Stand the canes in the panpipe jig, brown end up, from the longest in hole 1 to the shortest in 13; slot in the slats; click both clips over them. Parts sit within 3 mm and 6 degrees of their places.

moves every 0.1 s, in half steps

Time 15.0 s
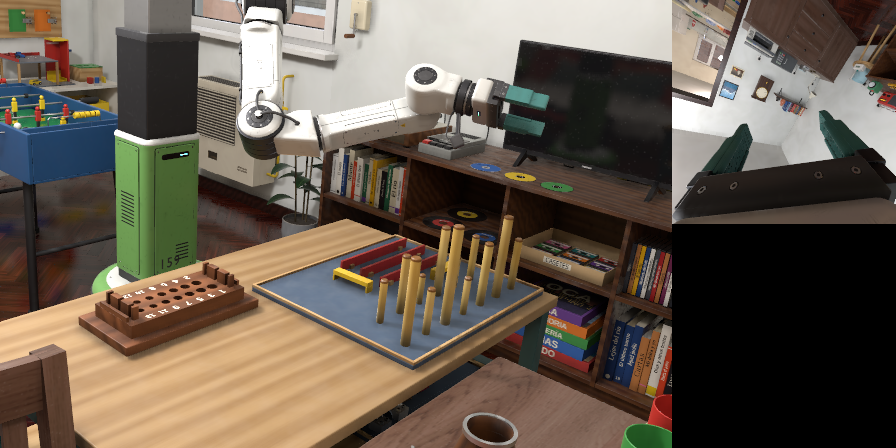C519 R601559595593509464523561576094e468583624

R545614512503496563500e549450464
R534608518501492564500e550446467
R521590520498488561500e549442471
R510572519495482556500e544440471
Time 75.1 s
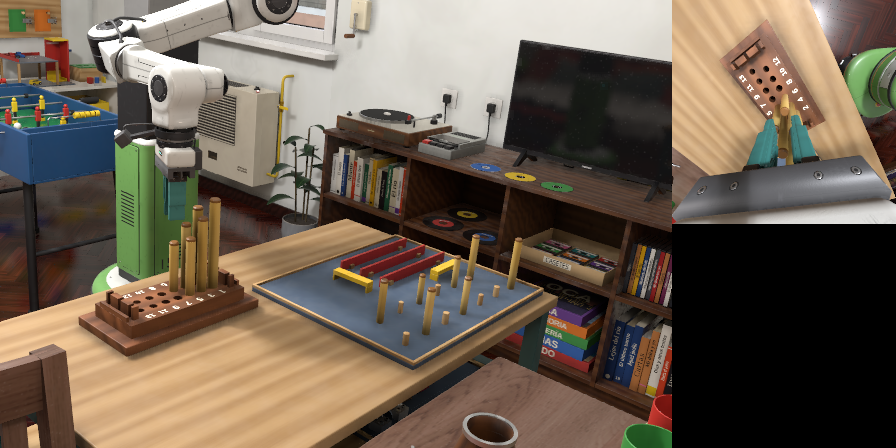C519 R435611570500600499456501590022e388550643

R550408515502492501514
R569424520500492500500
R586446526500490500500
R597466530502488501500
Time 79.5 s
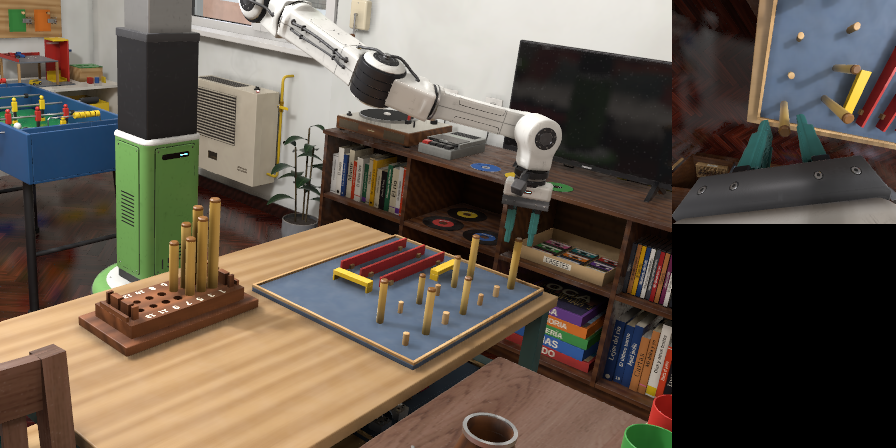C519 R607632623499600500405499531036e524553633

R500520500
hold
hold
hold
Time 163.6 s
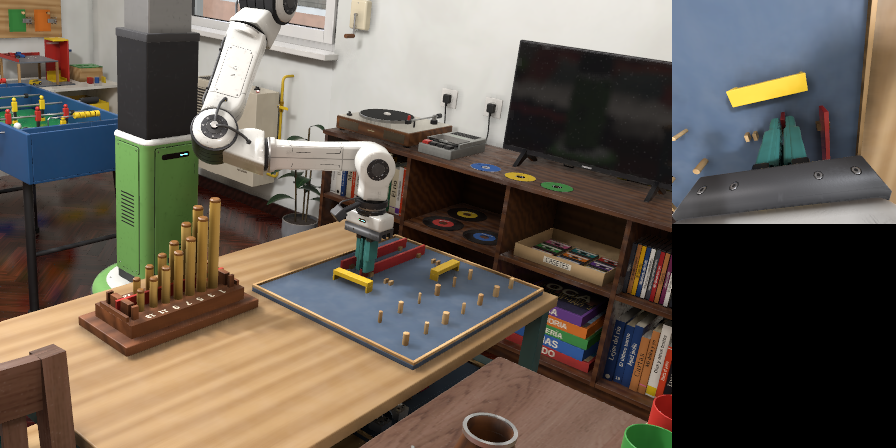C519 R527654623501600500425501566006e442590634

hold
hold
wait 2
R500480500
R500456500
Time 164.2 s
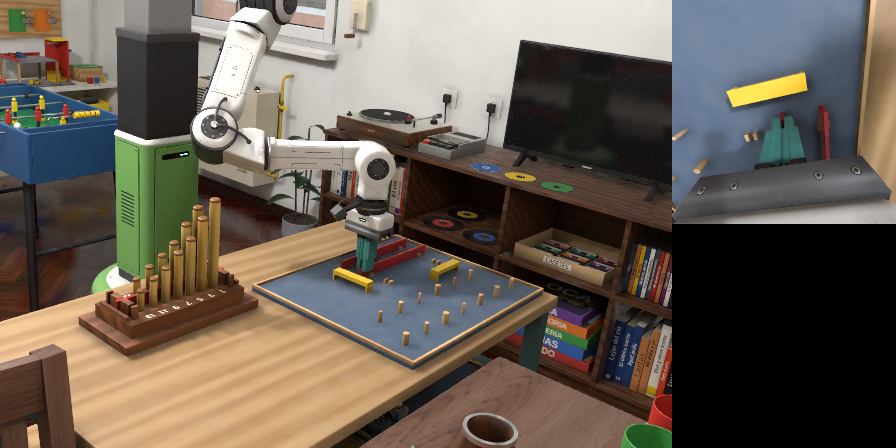C519 R527653623501600500425501566005e442590634

R494434494
R484422484
R468420465
R450426448
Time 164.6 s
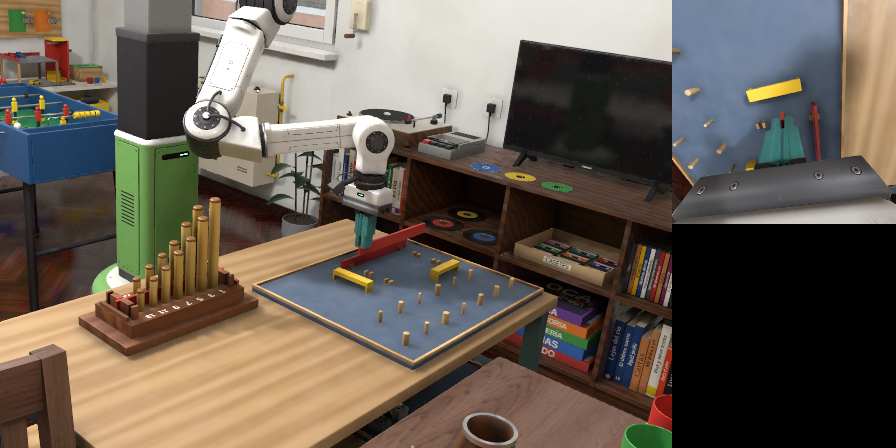C519 R524638619501600500425501566005e439585630

R435438437499500502500
R429450432e439440474
R425460431e433428472
R422468428e437440486
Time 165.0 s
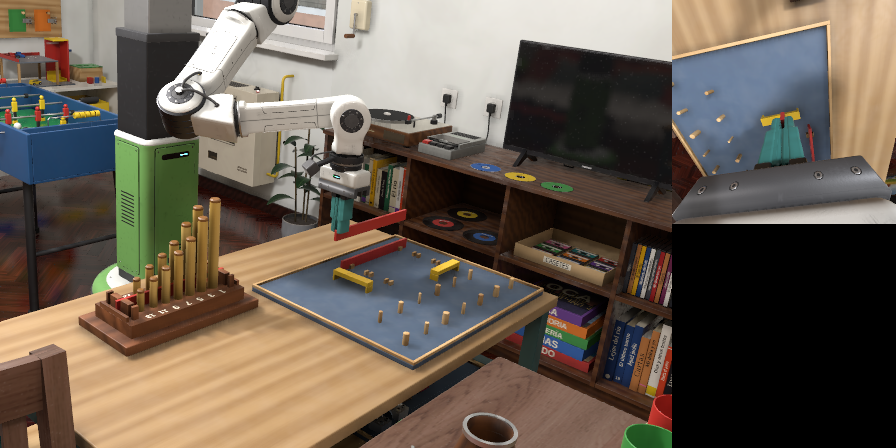C519 R509627606500600499425501566005e426574625

R419476429
R417480428499500502500
R417482428
R417486428
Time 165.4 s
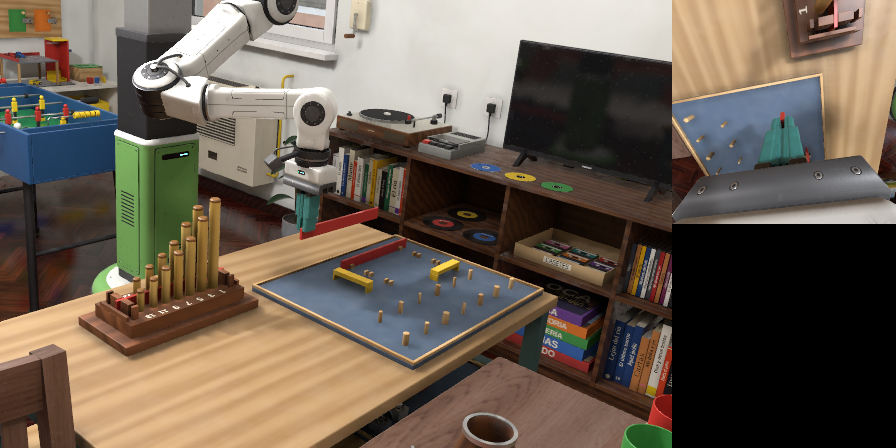C519 R494623592499600499425500566005e414566627

R417488428
R417488428
R417486428497500501500
R415488429
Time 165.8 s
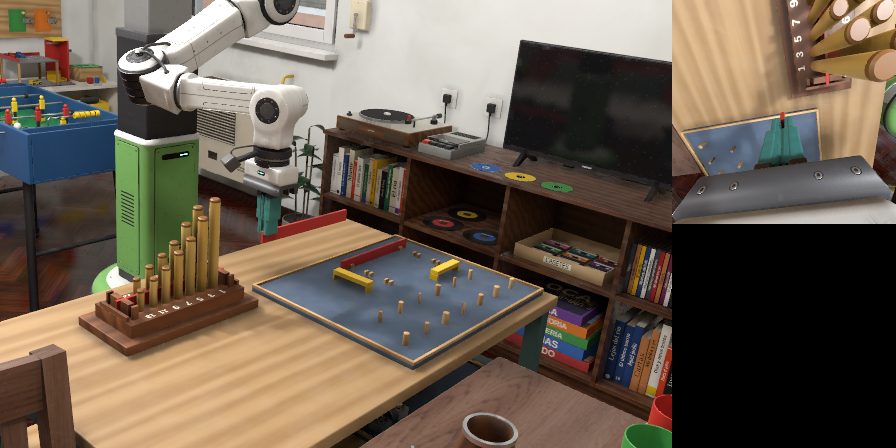C519 R474620575499600499425500566005e407560629

R415488429e478468501
R415490429e484468497
R415494429e492484499
R414500431497500501500e499496497
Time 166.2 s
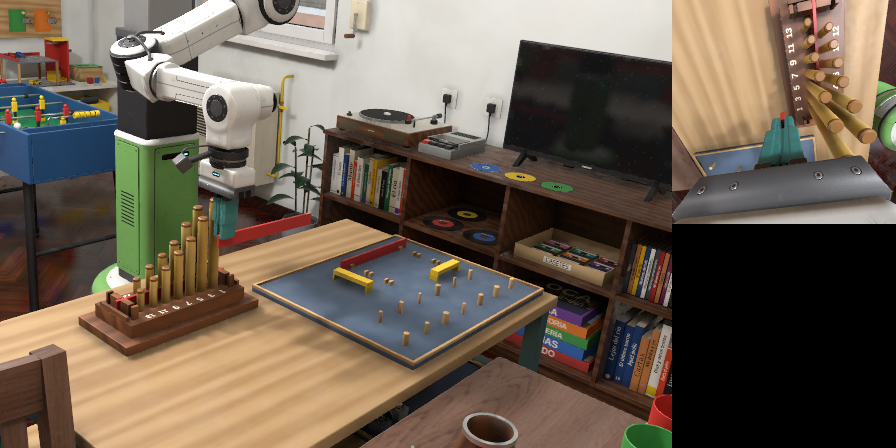C519 R456618560499600498424500566005e404555629

R413506435e502494494
R412512437e506490489
R413524441e510492489
R414538448e515500486
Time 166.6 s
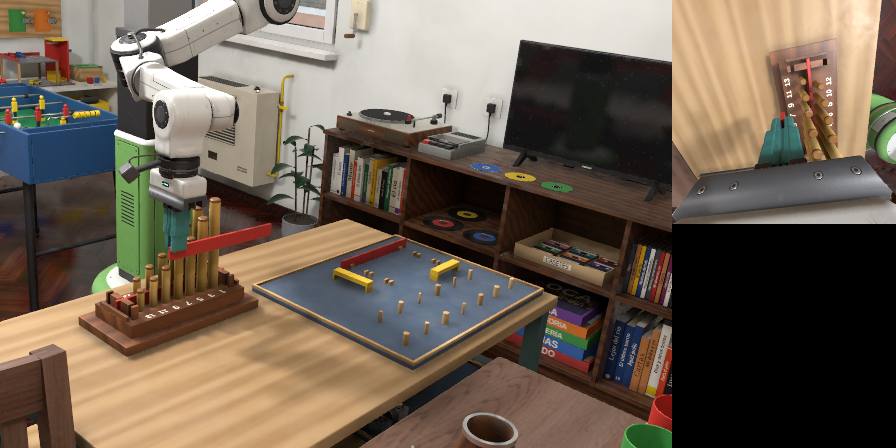C519 R440620548498600498424500565005e405553627

R423552460e519508490
R437562474497500501500e520516490
R462558487
R485546495
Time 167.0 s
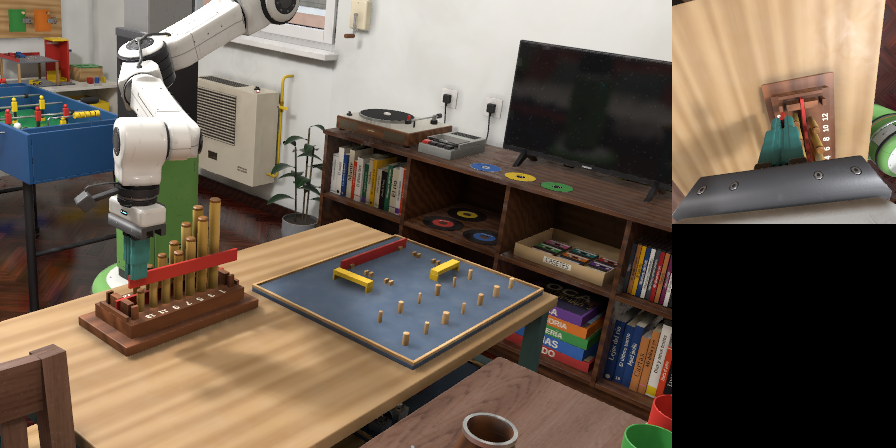C519 R424633540498600497424501566005e409556625

R500528500499500502500
hold
hold
hold
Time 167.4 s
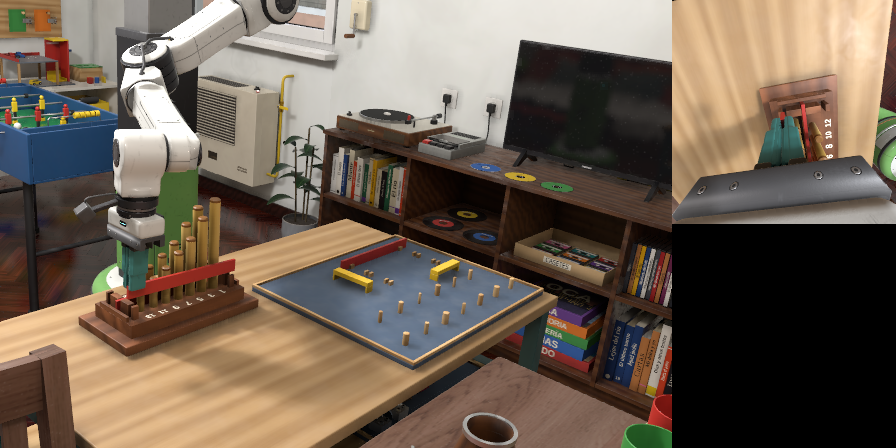C519 R424636540498600497424500566005e411557625

R499504502
R497510501
R498516499500502500500
R500518500
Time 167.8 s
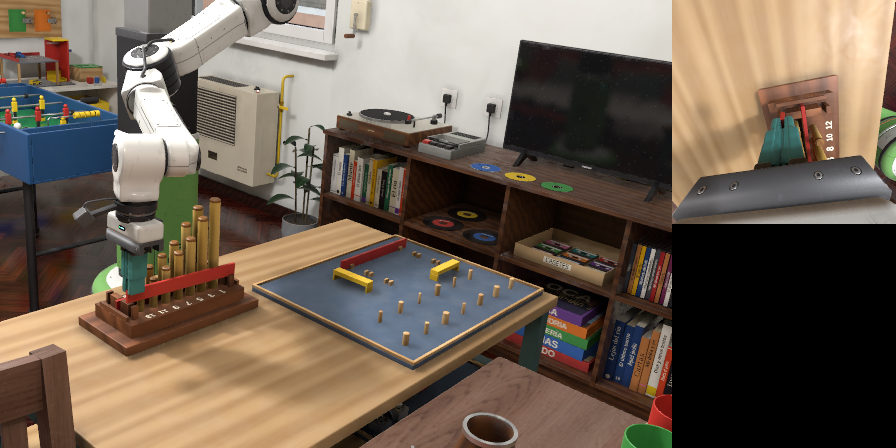C519 R424639540498600497425500566005e412558624

R502520501500500500500
R502520501
R500518500
R498516499
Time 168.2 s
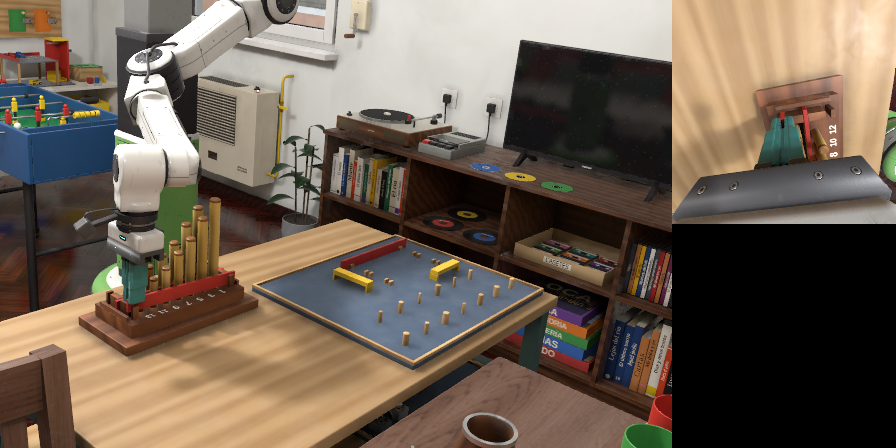C519 R424642540498600497425500566005e414560624

R500510500
hold
hold
R500500500500500500510
R500500500500500500508
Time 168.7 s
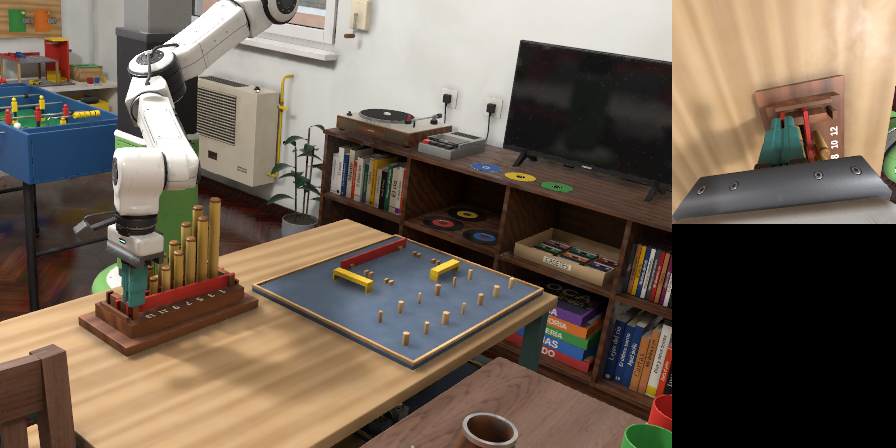C519 R424644540498600497425500566005e414561624

hold
hold
hold
hold
R500496500
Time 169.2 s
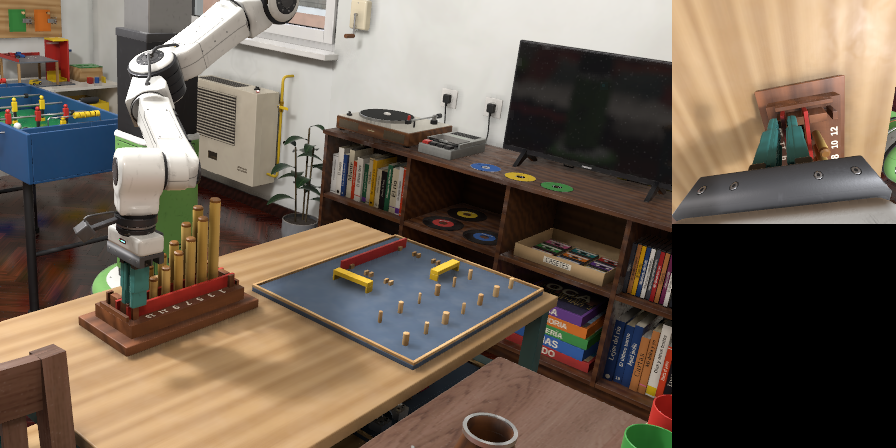C519 R424644540498600497425500566013e414561624

R500476500
R501454503500500500513
R516432510
R538420518e462470512
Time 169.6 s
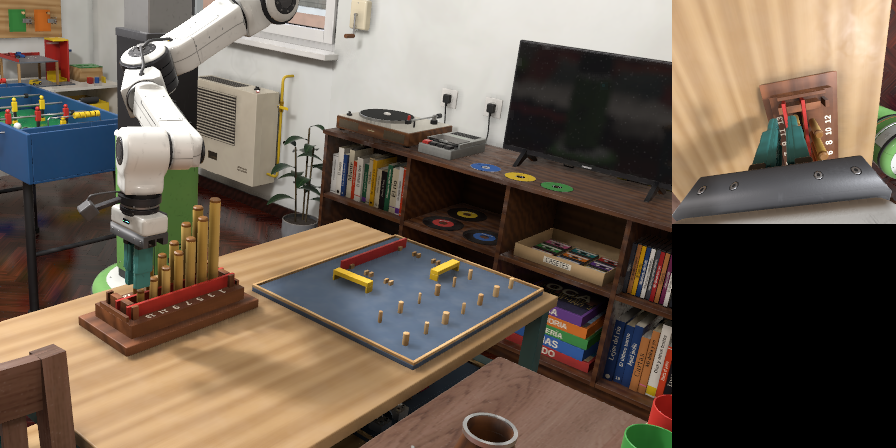C519 R425635541498600497425500566013e410558625

R564430529e469476510
R582448539e481490510
R591464549e491500507
R592468552
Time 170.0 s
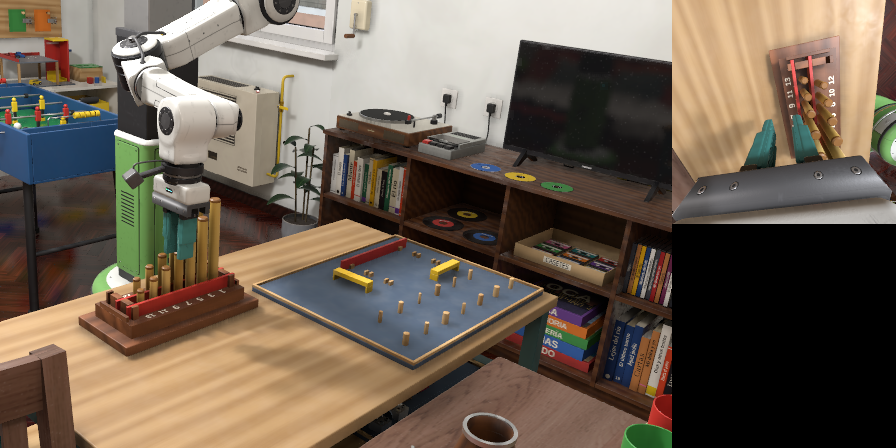C519 R443622550497600497425500566026e405555628

R590474557503500499500
R589476561
R585482566503500499500
R583488572e506512502
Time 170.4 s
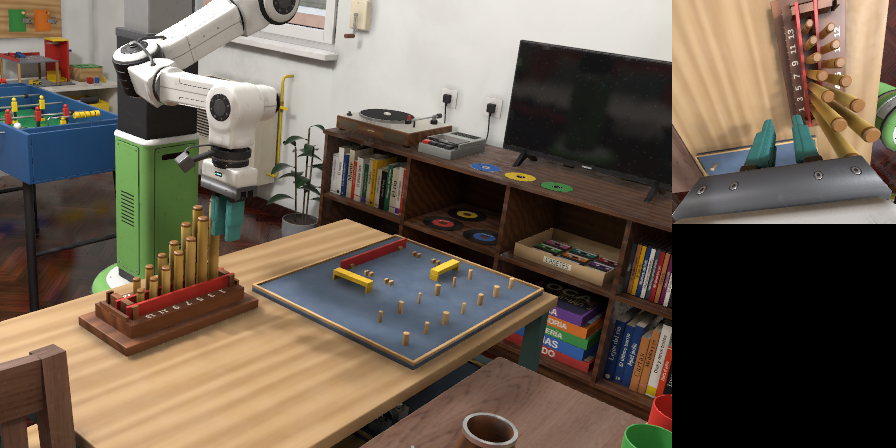C519 R462618563498600497425500566026e405558629

R579496577e505516504
R573500581e506522506
R567508585503500499500e509530512
R562514588e510532514
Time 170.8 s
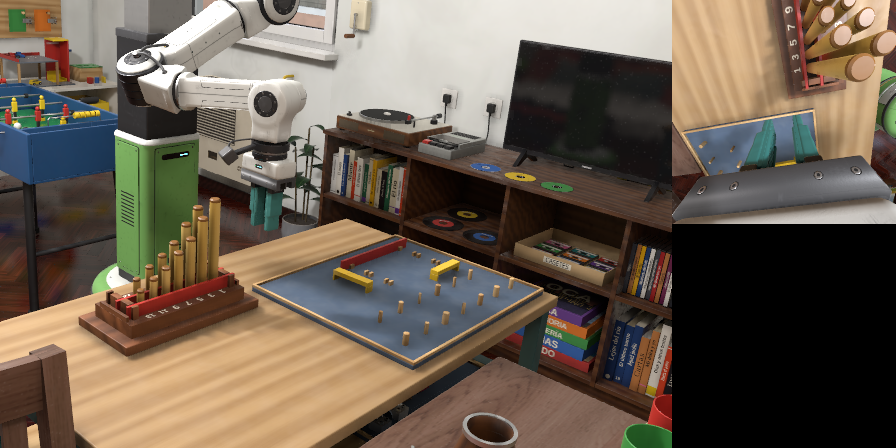C519 R475618578498600498425500566026e407562630

R562520590503500499500e512534513
R562522588
R563526586
R564528584
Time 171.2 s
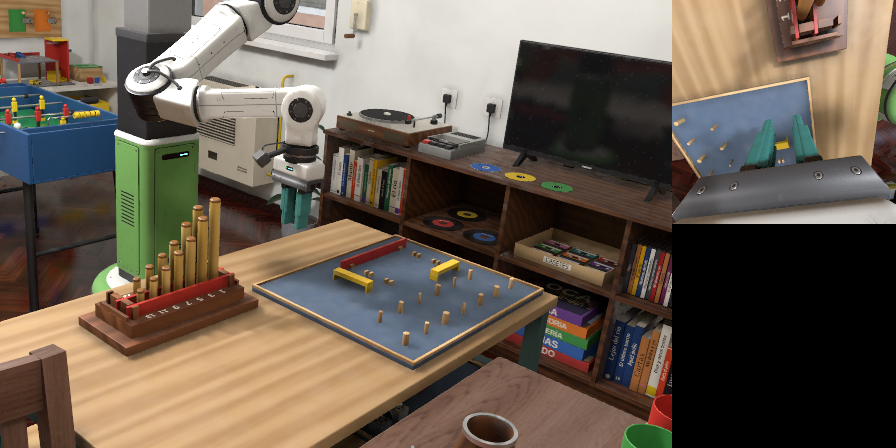C519 R490623599499600498425500566026e411570632

R564530582501500498500
R564530582
R562532581
R565534580503498499500
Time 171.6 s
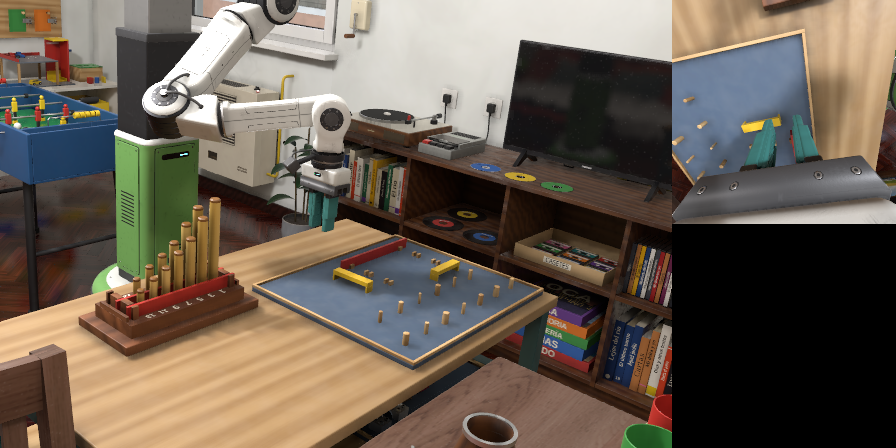C519 R503630616499600499425500566026e419578634

R563538580
R562542575
R551556560
R535570544
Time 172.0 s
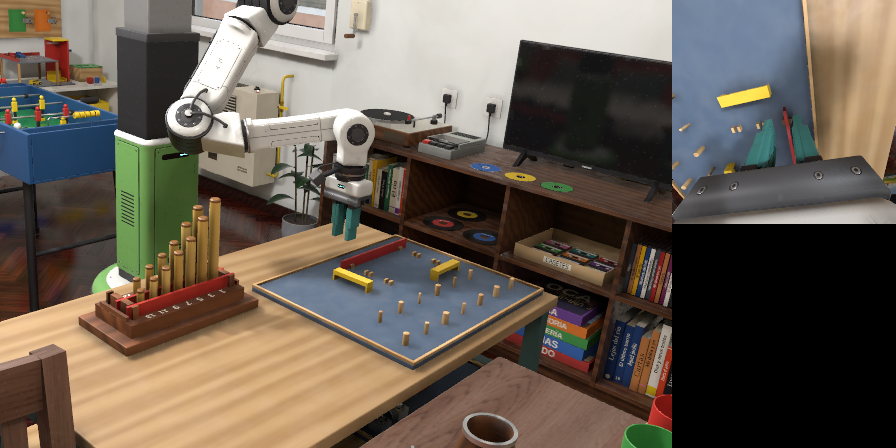C519 R514639629500600500424500565026e429586635

R517564523
R506546508
R500524500
hold
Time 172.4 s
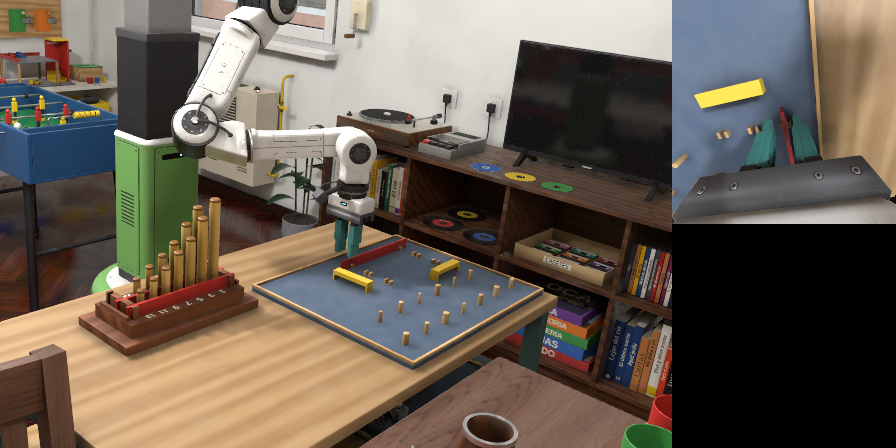C519 R517649632500600500424500565026e432589638

hold
R500498500
hold
R500504500
R502516501
R502524501500502500474
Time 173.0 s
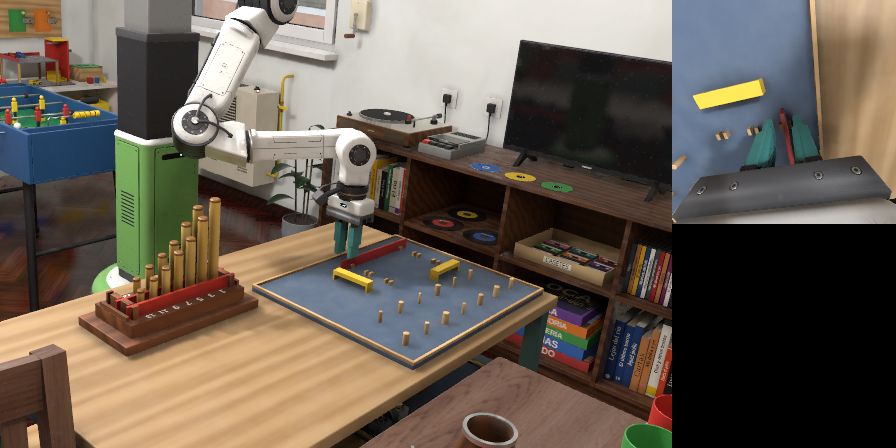C519 R517651632500600500424500565026e432589638

R502524501
R500516500
hold
R500502500
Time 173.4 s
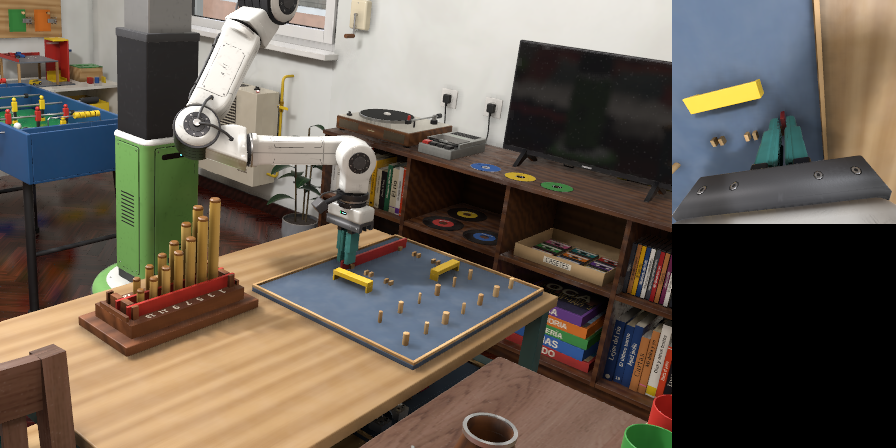C519 R517654632500600500425500566006e432590639

hold
hold
R500480500
R498456499e495496496
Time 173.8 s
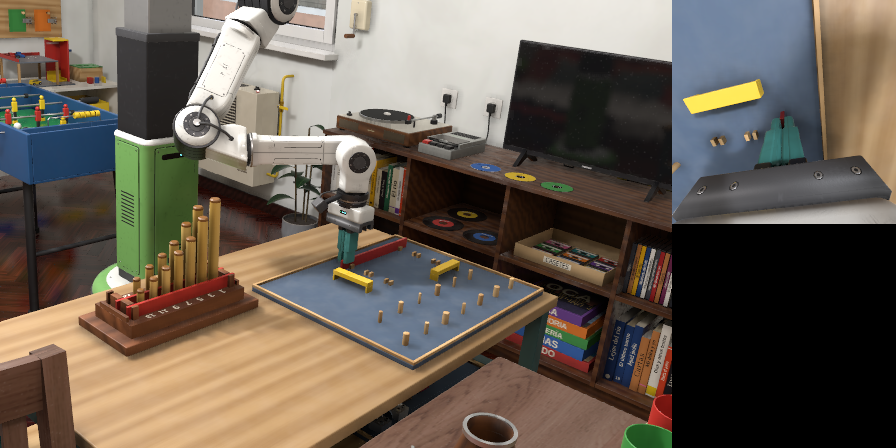C519 R517653632500600500425500566005e432590638

R491430495e488488492
R477420488e477480488
R448428473e452468492
R423446460
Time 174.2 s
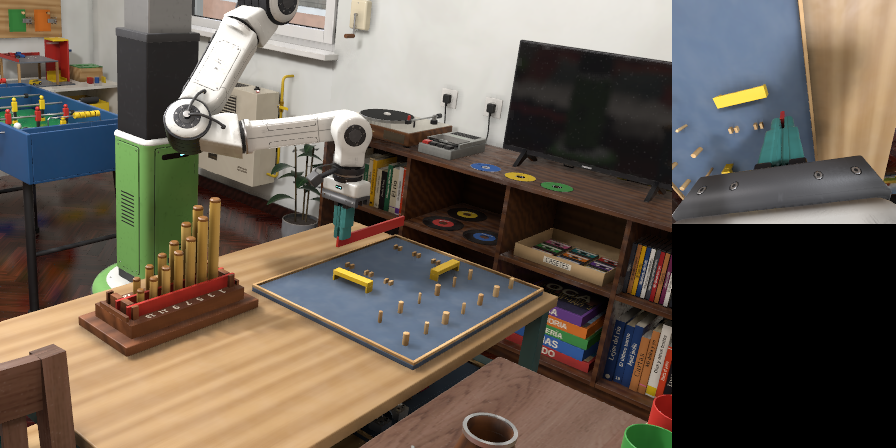C519 R511638630500600499425500566005e426586636

R409460451
R404466449
R401468450499500502500
R400470452
